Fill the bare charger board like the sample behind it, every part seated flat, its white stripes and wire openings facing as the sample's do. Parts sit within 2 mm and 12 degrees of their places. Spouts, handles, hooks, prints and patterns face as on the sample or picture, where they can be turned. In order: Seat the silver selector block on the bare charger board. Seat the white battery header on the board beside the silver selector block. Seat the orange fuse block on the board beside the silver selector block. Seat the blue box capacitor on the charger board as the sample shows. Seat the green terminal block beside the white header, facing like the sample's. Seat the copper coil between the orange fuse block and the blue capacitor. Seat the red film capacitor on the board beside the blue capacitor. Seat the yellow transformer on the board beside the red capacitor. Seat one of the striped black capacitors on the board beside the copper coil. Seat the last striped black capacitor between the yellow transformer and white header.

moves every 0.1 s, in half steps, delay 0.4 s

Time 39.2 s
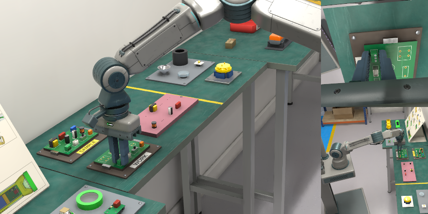C525 R463668533500600500414500551016e541576562

R504462504
R506464513500500500511
R514474531
R521486551
R532496576
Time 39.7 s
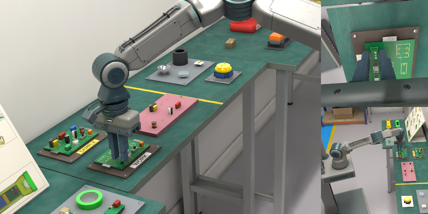C525 R463665533500600500414500551016e541575562

R541500592
R543500600
R543498600
R543500600
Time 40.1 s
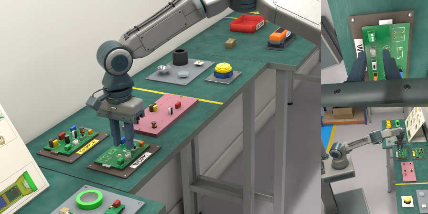C525 R467660540500600500414500551027e545571565

R544500598
R540502590
R532504576501500499500
R522510552
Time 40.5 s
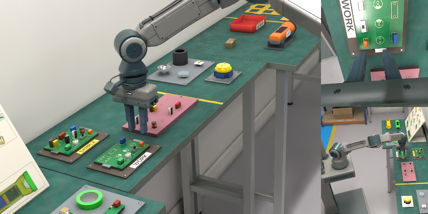C525 R475660560500600500414500551027e555569575

R514512531
R506508513
hold
hold
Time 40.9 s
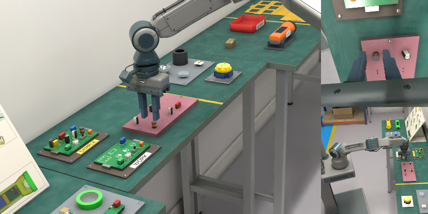C525 R482661578500600500414500551027e564569583

hold
R500512500
R500524500
R500530500
R500526500
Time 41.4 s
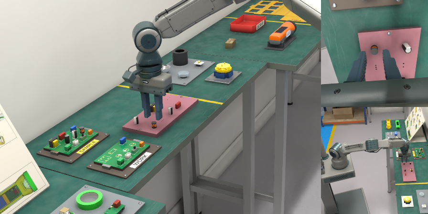C525 R483662580500600500414500551027e566570585

R501518499
R500512500500500500473
R500506500
R500504500
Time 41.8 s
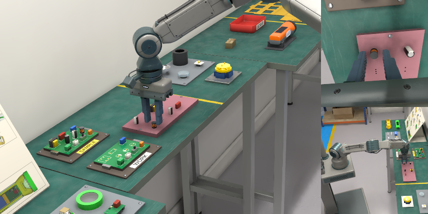C525 R483667580500600500414500551027e565572585

hold
hold
hold
hold
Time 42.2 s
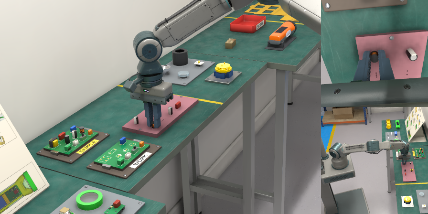C525 R483669580500600500414500551013e564573586

R500490500
R499476499
R495462491
R490460480
R470468451
R454478423
R442492404
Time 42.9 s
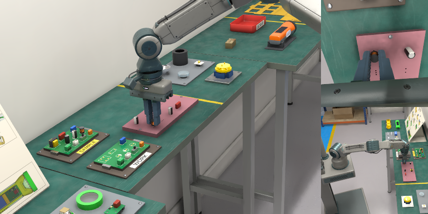C525 R483666580500600500414500551013e565572585

R445504407
R460518434
R478526463
R492524488
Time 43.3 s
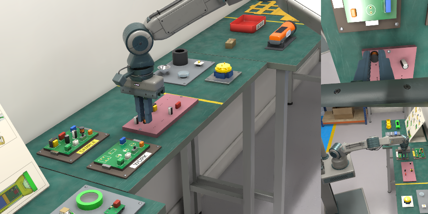C525 R477660569500600500414500551013e561569581

R497514497
R500506500
hold
hold
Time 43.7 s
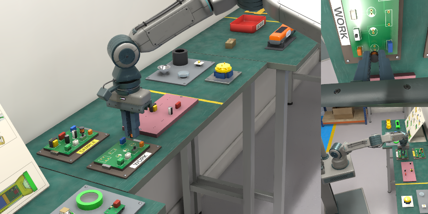C525 R470664557500600500414500551013e551573573

hold
R500506500
R500510500
R500514500
R500512500
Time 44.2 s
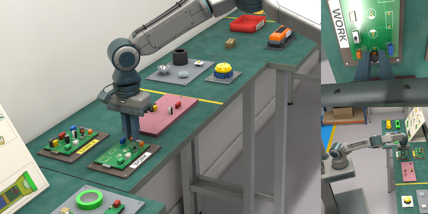C525 R470665557500600500414500551013e551574573

R500512500
R500510500
hold
hold
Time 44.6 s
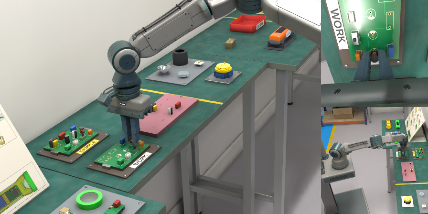C525 R470667557500600500414500551013e550575573

R500502500500500500510
R500502500500500500507
hold
hold
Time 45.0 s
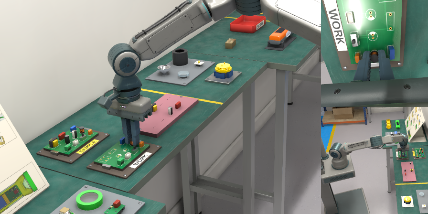C525 R470668557500600500414500551013e550576574

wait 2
R500486500
R501472501
R504462504
R508464512500500500503
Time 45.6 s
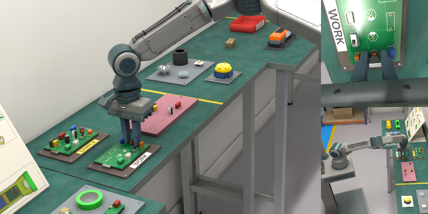C525 R470669557500600500414500551020e550576574

R517474528
R528484547
R542492569
R552496583
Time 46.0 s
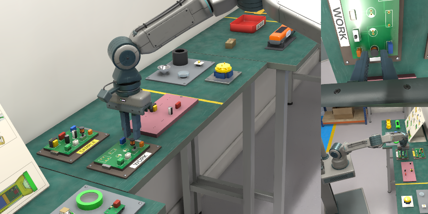C525 R470663557500600500414500551020e551573574

R557500591
R558500593
R558500593
R557500591
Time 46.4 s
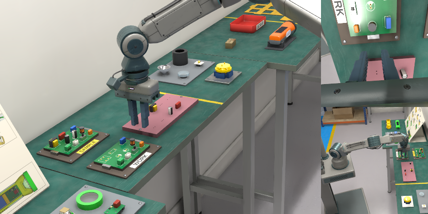C525 R476660568500600500414500551023e557570578

R557500591
R555502590
R552502583
R542504569
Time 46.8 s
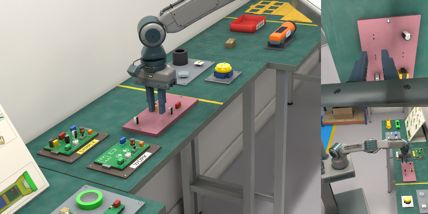C525 R488660587500600500414500551023e569568587

R528508547
R517512528
R508508512
hold
